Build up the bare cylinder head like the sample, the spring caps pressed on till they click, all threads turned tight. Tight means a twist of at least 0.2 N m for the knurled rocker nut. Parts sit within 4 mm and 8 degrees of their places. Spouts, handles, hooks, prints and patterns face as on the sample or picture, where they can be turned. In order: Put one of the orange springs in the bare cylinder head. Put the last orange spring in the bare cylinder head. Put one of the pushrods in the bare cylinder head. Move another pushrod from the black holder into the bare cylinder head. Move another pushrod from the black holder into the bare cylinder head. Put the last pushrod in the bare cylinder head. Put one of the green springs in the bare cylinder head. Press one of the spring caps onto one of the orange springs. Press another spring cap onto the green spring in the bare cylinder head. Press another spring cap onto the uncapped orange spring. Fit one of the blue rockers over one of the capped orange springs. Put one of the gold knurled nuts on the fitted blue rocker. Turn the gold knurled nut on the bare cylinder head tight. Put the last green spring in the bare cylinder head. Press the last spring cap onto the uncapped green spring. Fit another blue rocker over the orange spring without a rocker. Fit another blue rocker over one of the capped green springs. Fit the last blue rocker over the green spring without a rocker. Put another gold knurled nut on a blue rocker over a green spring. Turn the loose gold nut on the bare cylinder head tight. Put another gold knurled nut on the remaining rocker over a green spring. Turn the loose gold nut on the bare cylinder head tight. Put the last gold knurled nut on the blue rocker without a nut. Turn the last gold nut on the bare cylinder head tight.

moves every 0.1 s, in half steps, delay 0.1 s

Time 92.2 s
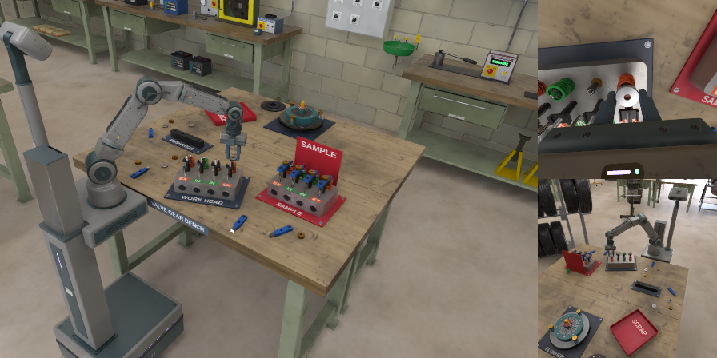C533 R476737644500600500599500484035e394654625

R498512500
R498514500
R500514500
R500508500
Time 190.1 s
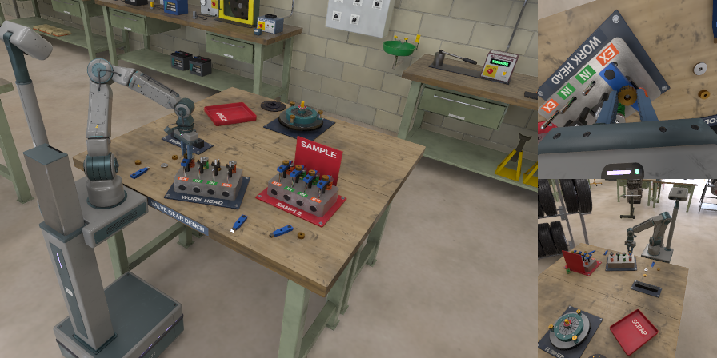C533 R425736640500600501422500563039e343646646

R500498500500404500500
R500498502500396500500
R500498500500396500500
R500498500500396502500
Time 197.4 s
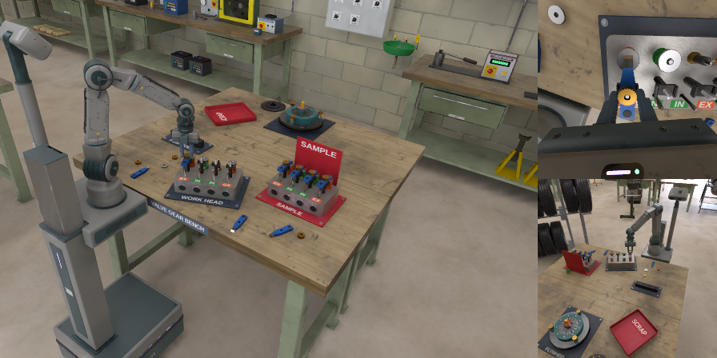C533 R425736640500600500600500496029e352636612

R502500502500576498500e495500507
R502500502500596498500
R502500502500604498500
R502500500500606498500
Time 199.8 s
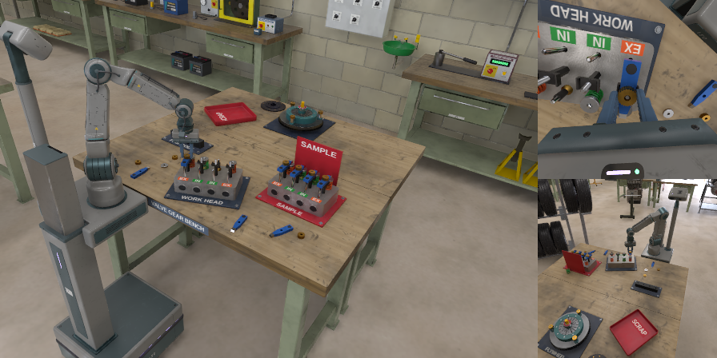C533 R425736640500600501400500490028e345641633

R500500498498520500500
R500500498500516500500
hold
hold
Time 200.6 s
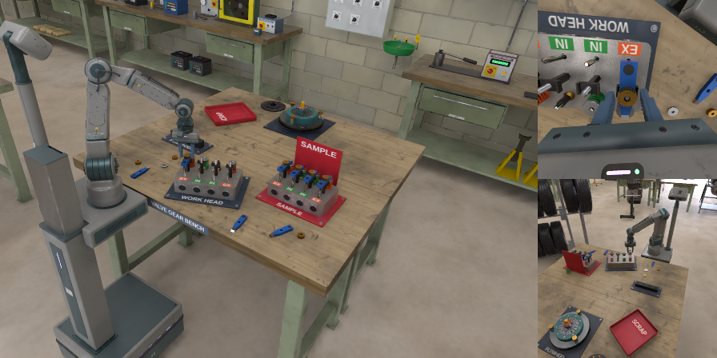C533 R425736640500600500400500500039e344642636

R500490500
R500474500
R494462503500488500500
R487460508500466500500
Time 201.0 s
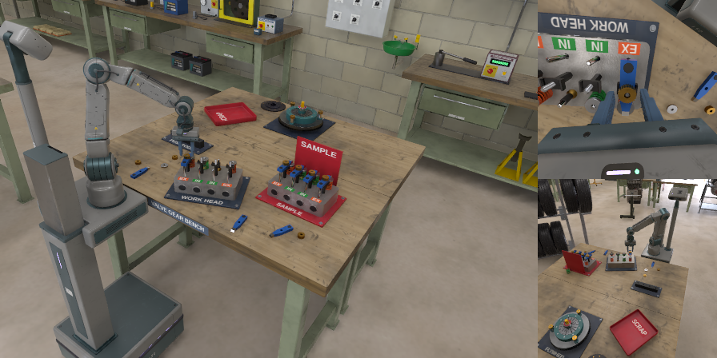C533 R425732640500600500400500499039e343641635

R476464513500448500510
R472472515500438500500
R469478518500432502500
R469482518500430502500
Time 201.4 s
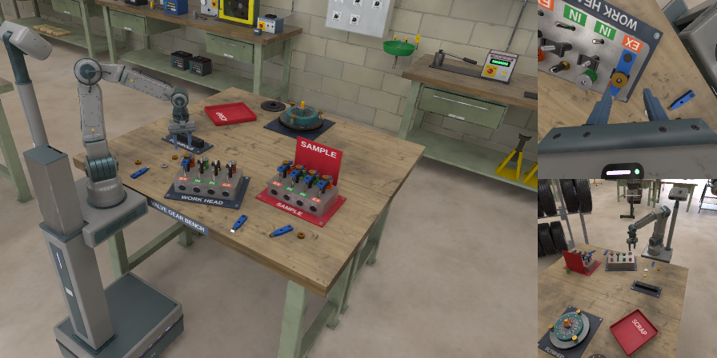C533 R419725643500600500408500460049e338639627

R471484518500432500500
R469484518500432500500e475498484
R469486518500430502500e476498482
R470488516500430502500e477500486
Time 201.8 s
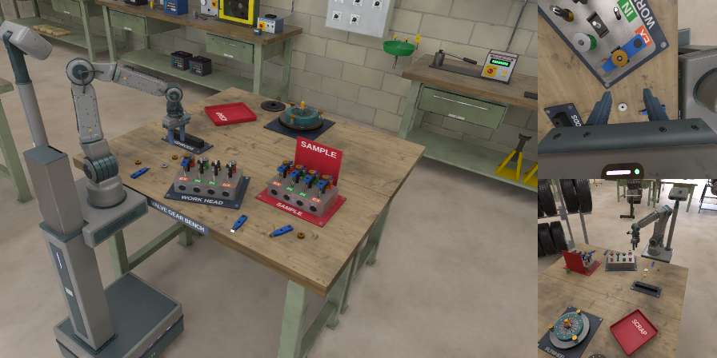C533 R412721647500600500441500419049e332638623

R471488518500432500500e475502488
R469488518500432500500e477500486
R468490516500430500500e479500486
R471490518500430500500e481502485
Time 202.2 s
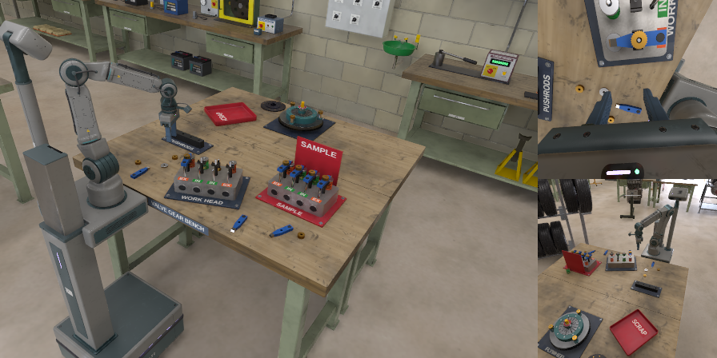C533 R406719651500600500490500400049e327638620

R469490518498432502500e483502485
R469490518498432502500e485502485
R471492518500430500500e483500485
R471492518500430500500e475504497
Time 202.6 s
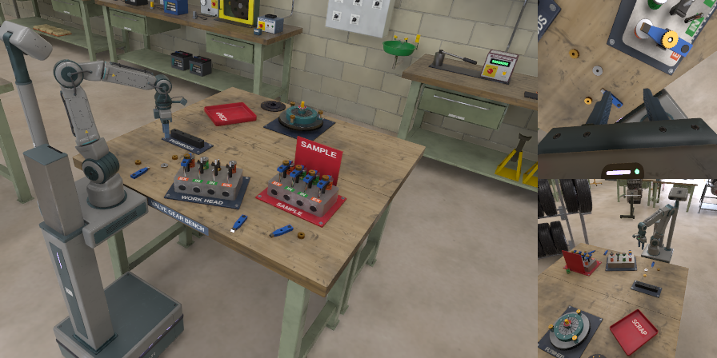C533 R399717654500600500542500409049e322639617

R469494518500432502500e477506498
R469494518500432502500e485502486
R470494516500430500500e484502489
R470494516500430500500e481504495
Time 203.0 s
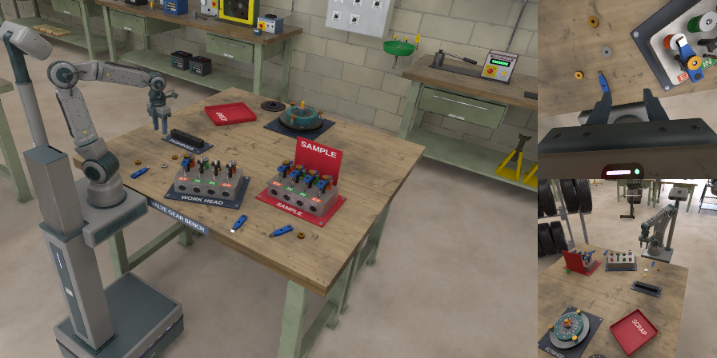C533 R392715658500600500582500443049e318640615

R469496518500432500500
R471498518500432502500
R474502515500436502500e490502492
R478506514500446500500e487504498
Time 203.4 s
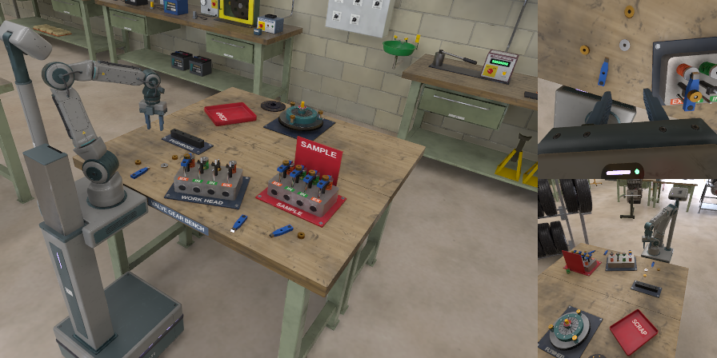C533 R386715662500600500600500491049e315640612

R482506512500464500500
R493502503500484500500
hold
hold
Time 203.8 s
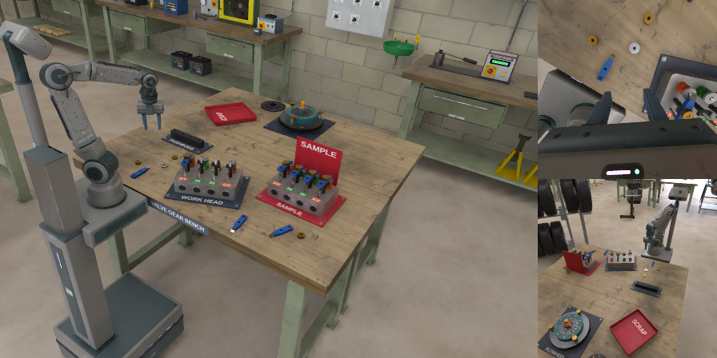C533 R383716664501600500599499514049e313641612

hold
B499500497
R500500500 B494500486
B488500470
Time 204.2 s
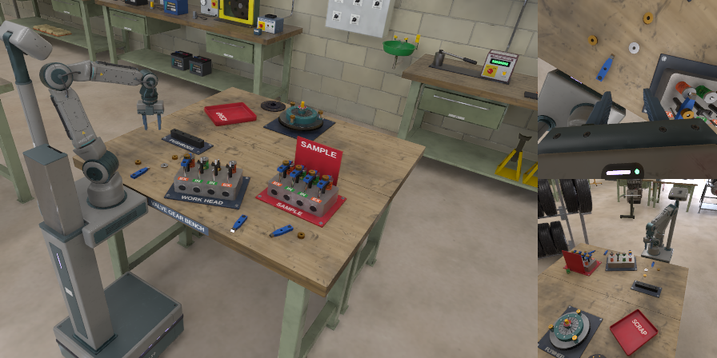C533 R383716663500600500599500512049e313641611

R499500496 B481501455
B477501443
B473502435
B471502430
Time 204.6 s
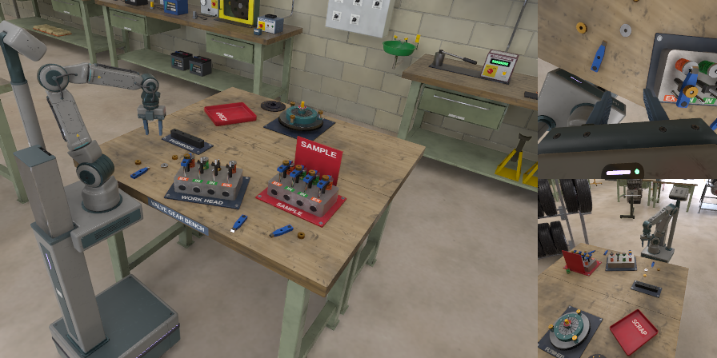C533 R389716646500600500600500496049e311641607

B470502428
B470502430
R502500500 B472502434
B476502442
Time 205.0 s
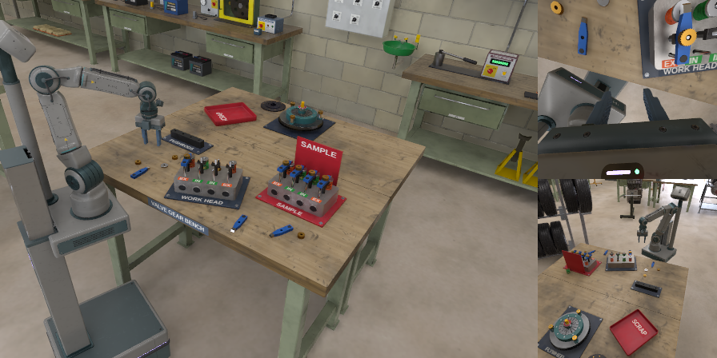C533 R391716623500600500597500475049e307641601

B481501454
R500500502 B486501468
B492501483
R500500502 B497500493
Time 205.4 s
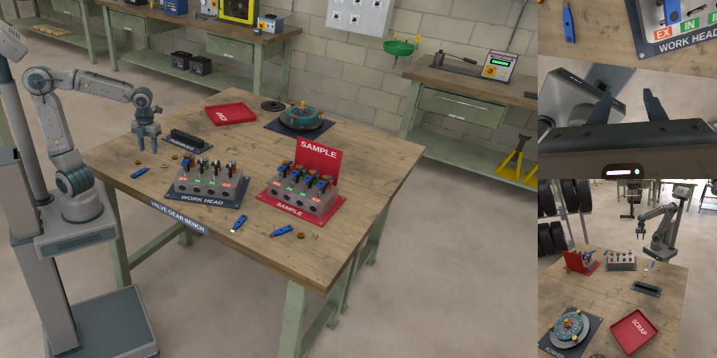C533 R391716611501600500594499465049e305641599

R501500504 B500500494
R500500502 B501500485
B501500473
B500500463
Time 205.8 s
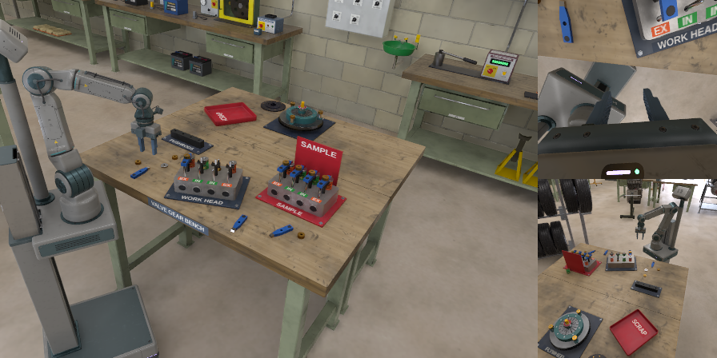C533 R392716609501600500592499462049e305641599

R502500498 B500500455
B500500448
B500500441
B500500436
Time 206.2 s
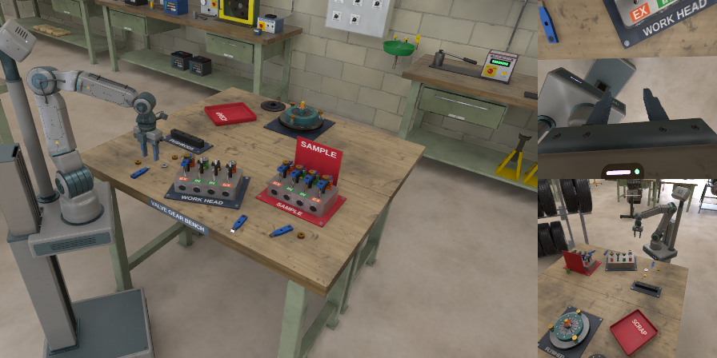C533 R397716598500600500586499449049e309641600

B500500431
B500500426
B500500422
R500500498 B500500419
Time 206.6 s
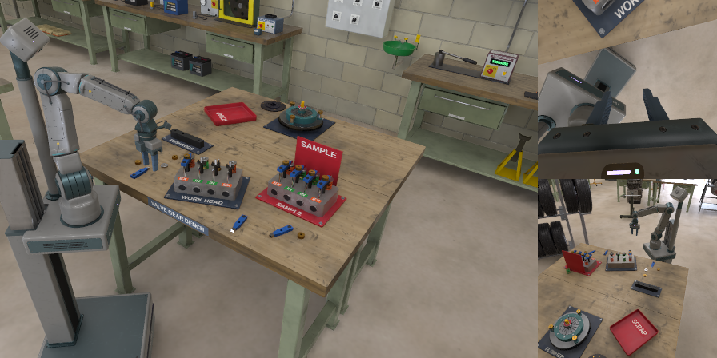C533 R401716579500600500573499432049e316641600

B500500418
B500500418
B500500419
B500500421
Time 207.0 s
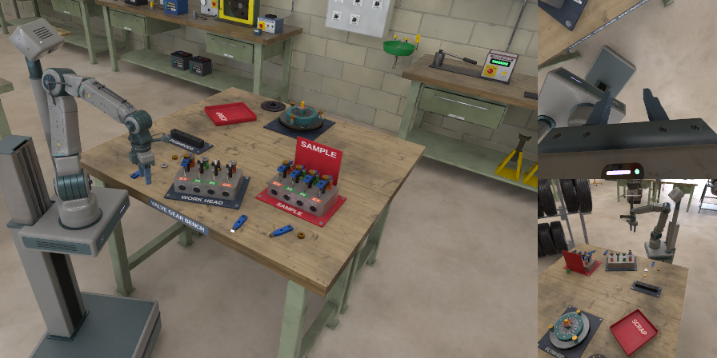C533 R400716557500600500555500416049e323641598

B500500424
B500500428
B500500433
B500500439
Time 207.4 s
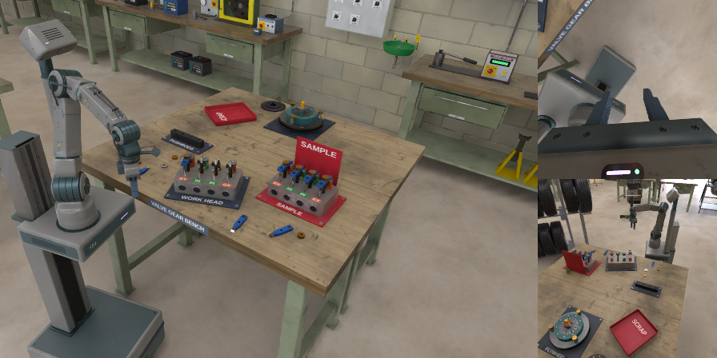C533 R395716535500600500532500405049e331641594

B500500446
B500500454
B500500462
R500500502 B500500470
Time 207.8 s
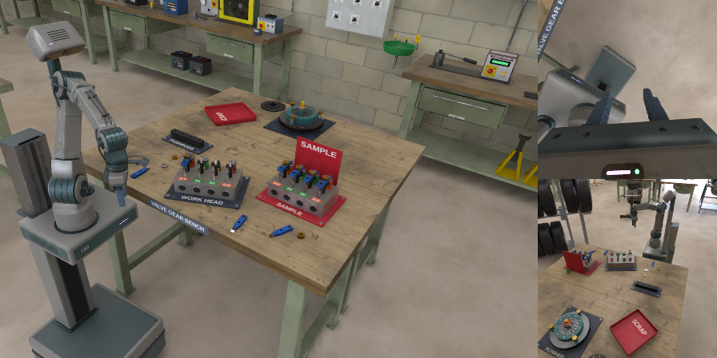C533 R389716525500600500519500402049e333641592

B500500479
B500500488
B501500496
B504500500
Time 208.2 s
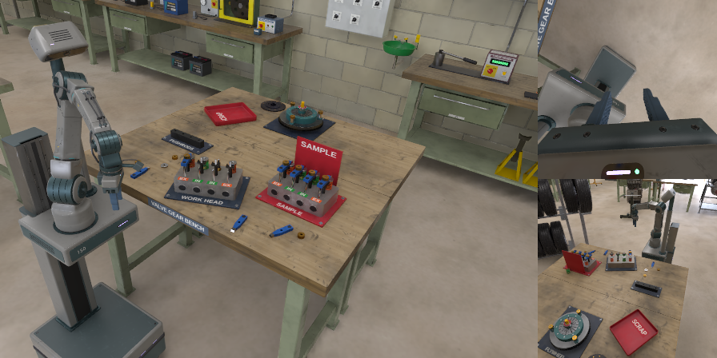C533 R387716521500600500513500401049e335641590

R502500500 B510500501
B516500501
B522500501
B528500500
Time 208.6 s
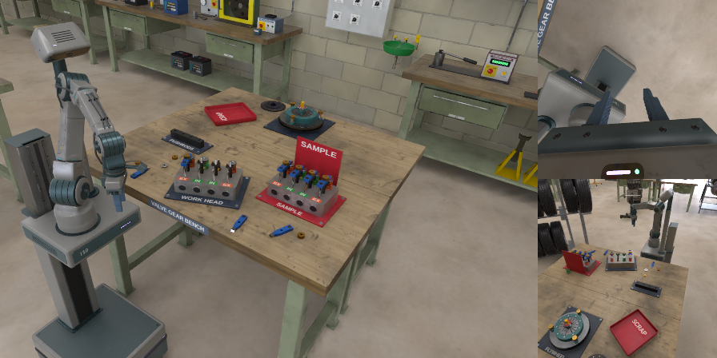C533 R391716518500600499514499401049e338641588

B533500500
B538500500
B543500500
B548500499
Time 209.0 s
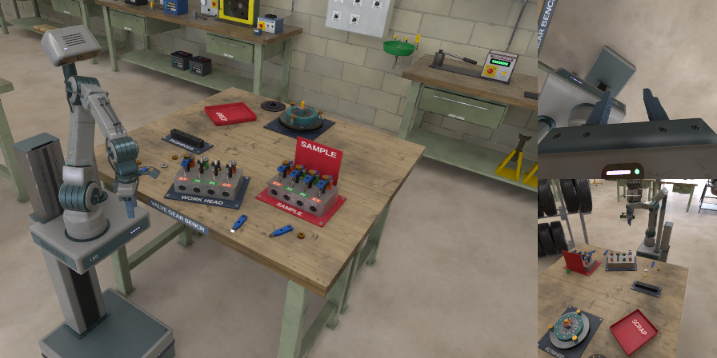C533 R404716510500600499514499401049e350641581

B552500499
B556500500
B559500500
B563500500
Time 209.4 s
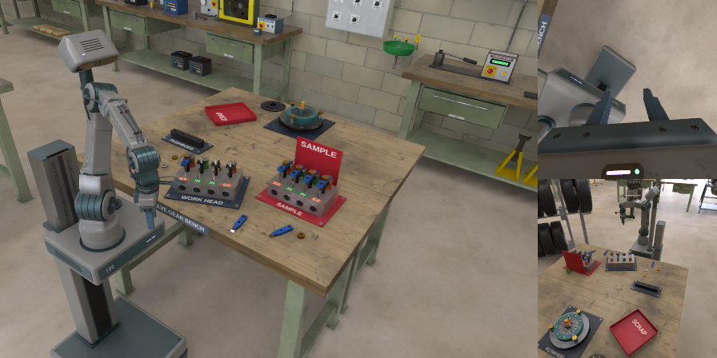C533 R424716497500600499514499401049e369641569

B566500500
B568500500
B570500500
B572500500
